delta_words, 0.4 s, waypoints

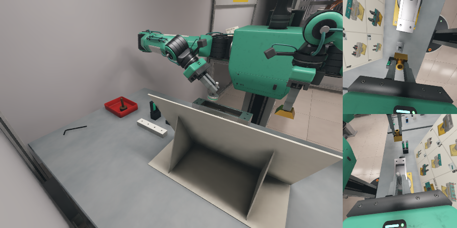R 156 263 569, 67 63 -40, -52 1 -85, 11. L 351 258 433, 0 100 0, 60 0 80, 22. Base. Camera 474, -1 55 83, 100 2 0

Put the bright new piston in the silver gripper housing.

R right 28 down 15 near 8 tipnear 5 cw 6 tipright 7 close 11 L up 1 close 21 B500500500
